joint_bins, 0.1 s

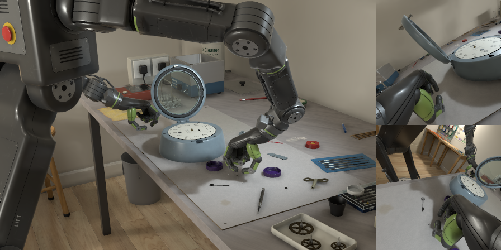R joints 73 65 -123 74 -34 59 65, 327 -388 17, -17 2 -99, -5 100 3, 2, tips 17 35 106, 18 59 108, 6 44 74, -9 41 66, -22 39 59. L joints 49 40 -97 99 -13 -25 92, 449 44 26, 16 -34 -93, -83 47 -31, 3, tips 17 -34 107, 18 -60 107, 6 -43 74, -10 -40 66, -21 -39 59. Torso joints 469. Base. Camera -638 -989 554, 74 59 -33, 61 -79 -4

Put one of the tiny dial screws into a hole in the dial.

128 123 128 123 124 137 120 4 128 128 128 128 128 128 128 128 128 128 128 128 128 128 128 128 128 128 128 128 128 128 8 128 128 128 128 128 128 128 128 128 128 128 128 128 128 128 128 128 128 128
